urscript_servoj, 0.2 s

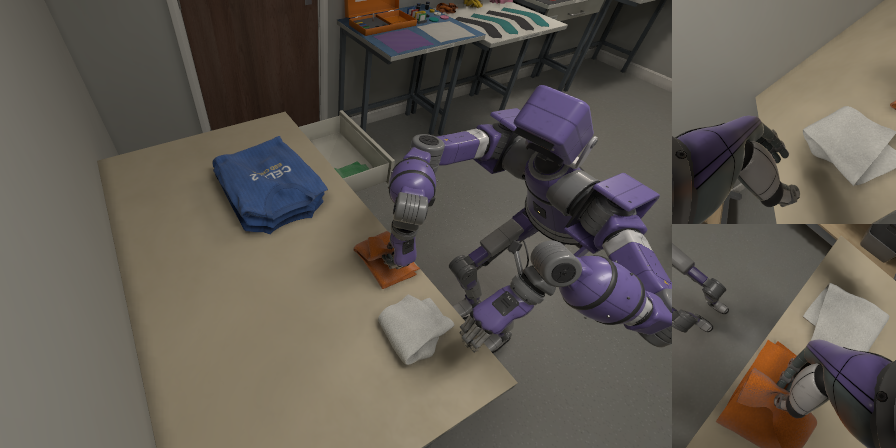R joints 137 6 -85 56 91 -103 -41, 604 -52 866, 0 -67 -74, -1 74 -67, 6, tips 15 39 124, 21 59 125, 4 60 125, -13 56 122. L joints 131 58 -67 101 71 -86 40, 604 267 932, 0 0 -100, -100 0 0, 42, tips 15 -18 124, 21 -75 126, 4 -76 125, -13 -76 122. Torso joints 219. Base. Camera 1080 469 1697, -34 -60 -73, -88 48 2
servoj([2.3876, 0.1095, -1.4874, 0.9697, 1.5803, -1.8006, -0.7155]) # right
rq_move(239) # right
set_thumb([0.015, 0.039, 0.124]) # right
set_index([0.021, 0.059, 0.125]) # right
set_middle([0.004, 0.060, 0.125]) # right
set_ring([-0.013, 0.056, 0.122]) # right
servoj([2.2936, 1.0149, -1.1765, 1.7590, 1.2459, -1.5021, 0.6946]) # left
rq_move(144) # left
set_thumb([0.015, -0.018, 0.124]) # left
set_index([0.021, -0.075, 0.126]) # left
set_middle([0.004, -0.076, 0.125]) # left
set_ring([-0.013, -0.076, 0.122]) # left
set_torso([0.219])
set_base([0.000, 0.000, 0.0000])

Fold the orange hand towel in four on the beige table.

rq_move(221) # right
set_thumb([0.015, 0.032, 0.125]) # right
set_index([0.021, 0.061, 0.125]) # right
set_middle([0.004, 0.060, 0.126]) # right
set_ring([-0.013, 0.061, 0.122]) # right
rq_move(143) # left
set_ring([-0.013, -0.077, 0.122]) # left
